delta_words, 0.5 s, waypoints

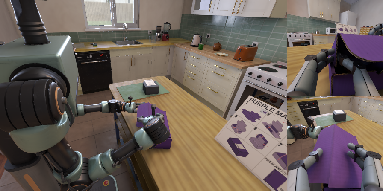R 47 471 555, -4 48 87, 100 -1 5, 63, tips 0 -41 145, 12 39 147, -12 39 146. L 45 526 697, 98 -4 -17, -17 -1 -98, 0, tips 0 7 145, 12 -8 146, -12 -9 147. Base. Camera 1473, 1 52 85, 100 -3 0

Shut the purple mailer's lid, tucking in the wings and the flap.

R right 0 tipaway 0 open 1t500499501i500500500m500501500 L up 3 cw 4 open 11t500508501i500493500m500493500 B500500500
